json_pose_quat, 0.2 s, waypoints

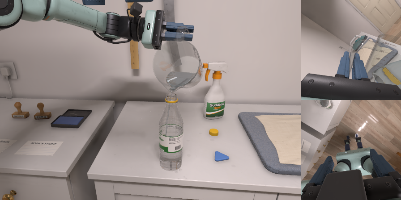R 297 -5 428, 0 0 -100, 0 -100 0, 94. L 620 172 345, 63 -77 -9, -39 -23 -89, 13. Camera 162 -247 411, 56 73 -39, 79 -62 -2
{"right": {"position": [0.297, -0.005, 0.428], "rotation": [0.000, 1.000, 0.000, 0.001], "gripper": 0.094}, "left": {"position": [0.620, 0.172, 0.345], "rotation": [0.076, -0.402, 0.617, -0.672], "gripper": 0.013}}

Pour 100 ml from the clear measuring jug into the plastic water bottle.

{"left": {"position": [0.626, 0.176, 0.339], "rotation": [0.051, -0.422, 0.608, -0.671], "gripper": 0.000}}
